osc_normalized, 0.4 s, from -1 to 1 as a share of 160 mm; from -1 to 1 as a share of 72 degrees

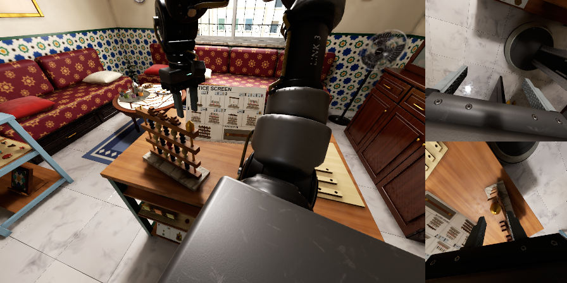R 350 -401 1118, 0 0 -100, 25 97 0, 42. L 376 89 974, 0 0 -100, -97 -22 0, 110. Base. Head -62 40. Camera 90 -76 1338, 36 -67 -64, -88 -47 0

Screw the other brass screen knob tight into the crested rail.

[-0.066, -0.054, 0.002, 0.001, -0.001, -0.021, 0.24, -0.013, 0.042, -0.002, 0.000, 0.000, 0.015, -1.00, 0.000, 0.000, 0.033, 0.000, 0.000]
